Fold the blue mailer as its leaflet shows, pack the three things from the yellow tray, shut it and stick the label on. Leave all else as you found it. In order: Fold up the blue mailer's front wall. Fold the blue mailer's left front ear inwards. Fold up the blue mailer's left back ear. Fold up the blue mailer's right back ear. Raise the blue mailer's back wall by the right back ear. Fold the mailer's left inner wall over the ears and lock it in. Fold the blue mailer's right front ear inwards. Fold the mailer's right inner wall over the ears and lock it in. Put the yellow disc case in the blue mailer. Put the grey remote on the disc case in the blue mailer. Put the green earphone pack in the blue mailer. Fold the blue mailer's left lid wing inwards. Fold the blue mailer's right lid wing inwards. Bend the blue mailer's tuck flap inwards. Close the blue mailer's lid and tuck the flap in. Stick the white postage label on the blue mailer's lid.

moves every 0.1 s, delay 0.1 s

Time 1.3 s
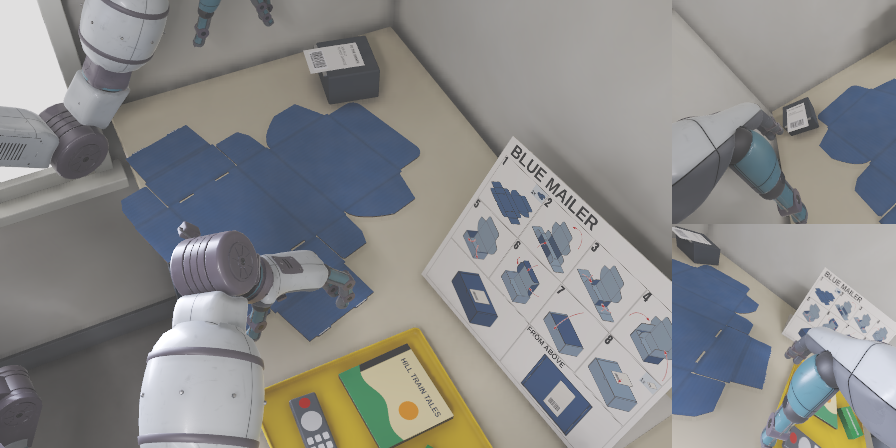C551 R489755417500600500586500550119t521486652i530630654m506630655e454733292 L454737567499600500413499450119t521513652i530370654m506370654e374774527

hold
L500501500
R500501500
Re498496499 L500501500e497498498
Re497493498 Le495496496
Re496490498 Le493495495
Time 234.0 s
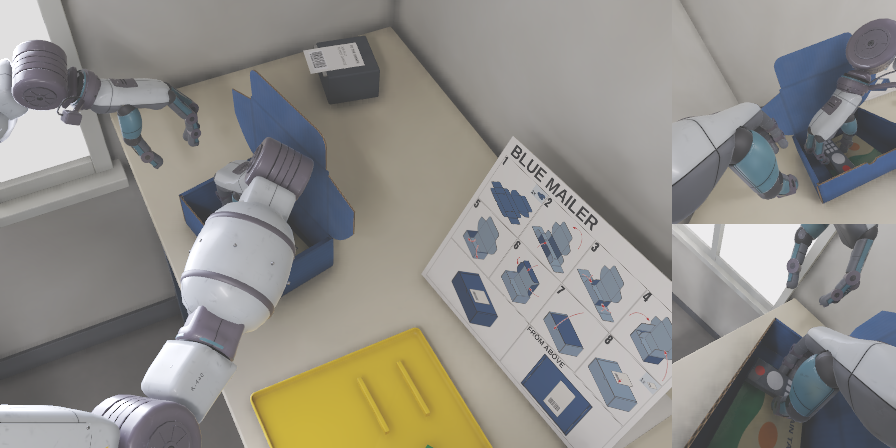C551 R463776480505600503440500580039t521527653i530587655m506586655e443736355 L432747496530595490420520444051t522478654i530407655m506407655e287742477

R500500499
R500501499t501512498
R500502500
R500503500
R500503500
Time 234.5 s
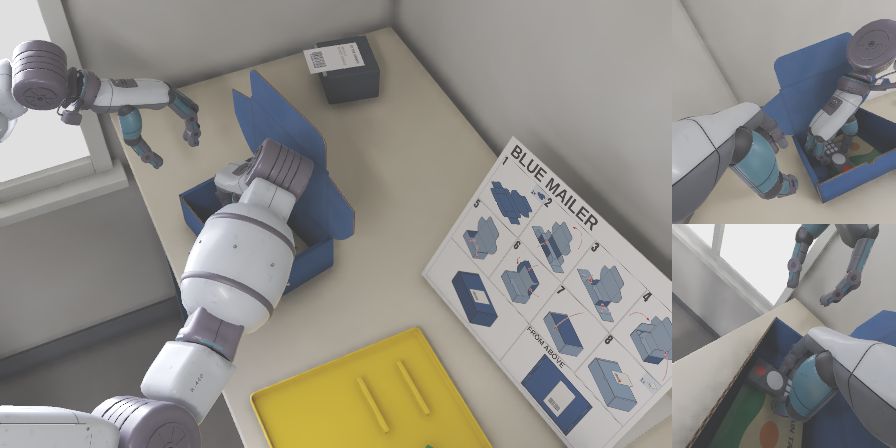C551 R463776479505600503440500580039t521527653i530587654m506586655e443736354 L432747496530595490420520444051t522478654i530407655m506407655e287742477

R500500500
hold
hold
hold
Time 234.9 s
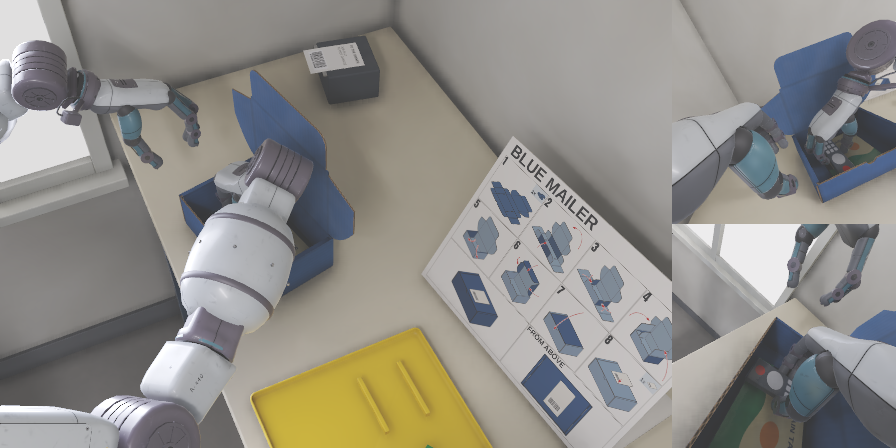C551 R463776479505600503440500580039t521527653i530587655m506586655e443736354 L432747496530595490420520444051t522478654i530407655m506407655e287742477

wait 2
Rt501509498i500495499m500496499
Rt500503500i500498500m500499500
Rt500499500i500501500m500501500
hold
Ri500501500m500501500
Rt500499500i500501500m500501500
Rt500497500i500503500m500503500
Rt500495500i500506500m500506500
Rt500497500i500506500
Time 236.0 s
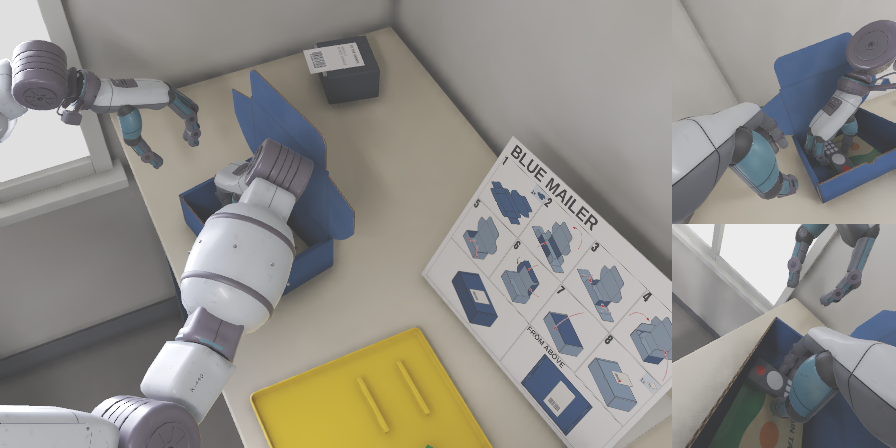C551 R463776479505600503440500580048t521523653i530591655m506591655e443736354 L432747496530595490420520444051t522478654i530407655m506407655e287742477

Rt500500499i500505500m500503500
Rt500501500i500501500
R500499500t500501500i500499500
R500497500
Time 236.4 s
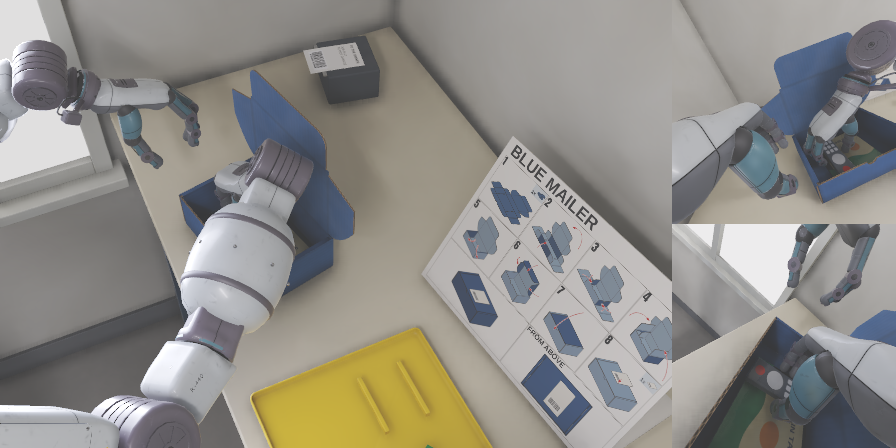C551 R463776479505600503440500580051t521522653i530594655m506594655e443736354 L432747496530595490420520444051t522478654i530407655m506407655e287742477

R500492500
R500487500
R499478499
R498470498
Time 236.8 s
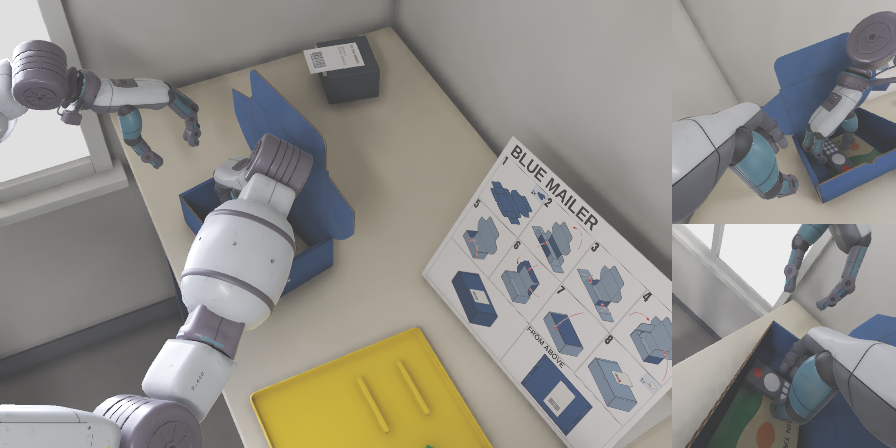C551 R463770479505600503440500580051t521522653i530594655m506594655e444735354 L432747496530595490420520444051t522478654i530407655m506407655e287742477

R497466498
R497467498
R497474498
R498481499
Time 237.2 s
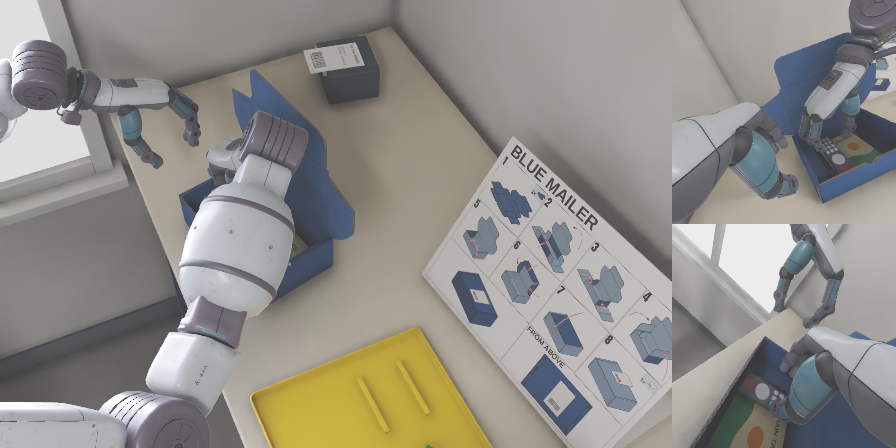C551 R462757478505600503440500580051t521522653i530594655m506594655e447732354 L432747496530595490420520444051t522478654i530407655m506407655e287742477

R499491499
hold
hold
hold
hold
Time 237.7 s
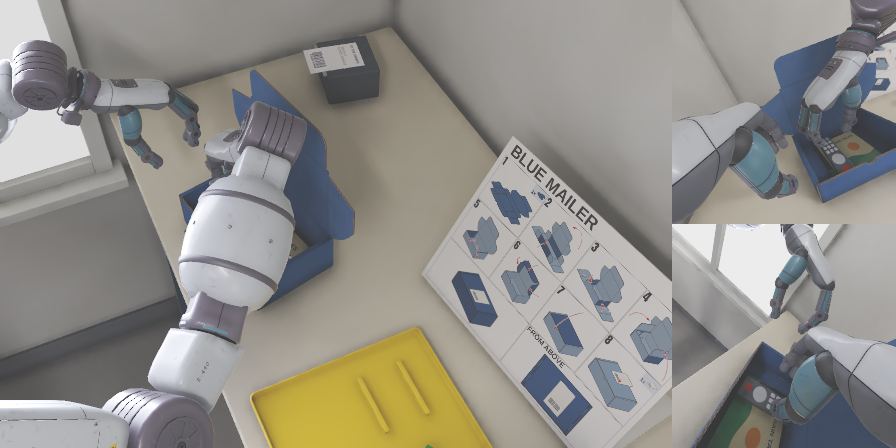C551 R462756478505600503440500580051t521522653i530594655m506594655e447731355 L432747496530595490420520444051t522478654i530407655m506407655e287742477

R503500495t500497500i500503500m500503499
R508499489500499501500t500493500i500507500m500507499
R515499478500498501500t500491500i500509500m500509500
R520499470499497500500
R526499461499496500500
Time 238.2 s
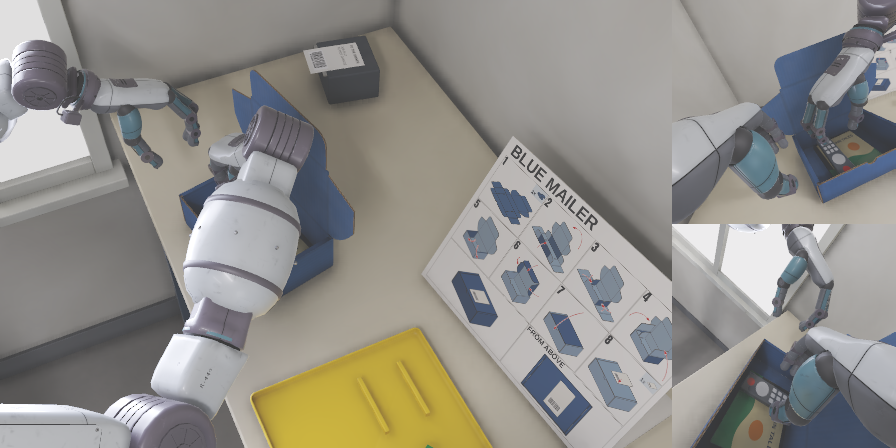C551 R467756470504600503438500579067t521514653i530602655m506602655e450731349 L432747496530595490420520444051t522478654i530407655m506407655e287742477

R530497456499495501500
R532498452499495501500
R533497453499495501500
R533498453499495500500
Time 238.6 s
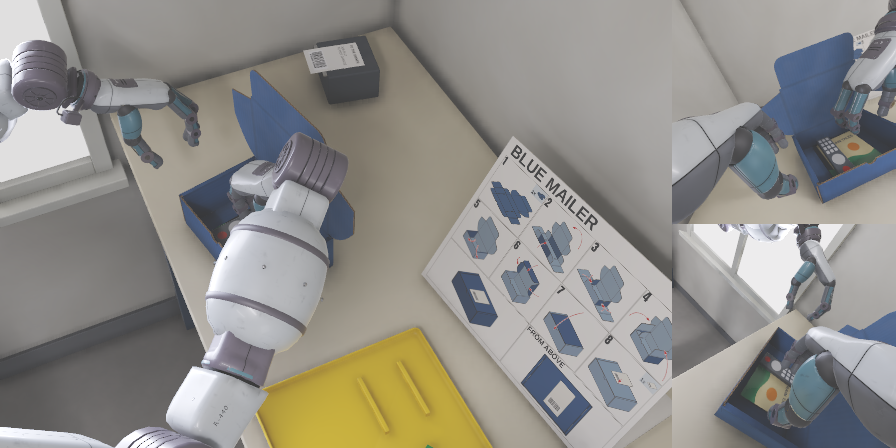C551 R477755454503600503434500575069t521513653i530603655m506603655e455730335 L432747496530595490420520444051t522478654i530407655m506407655e287742477

R533497453499496501500
R532498452499496501500
R532498452499495501500
R532498453499495500500
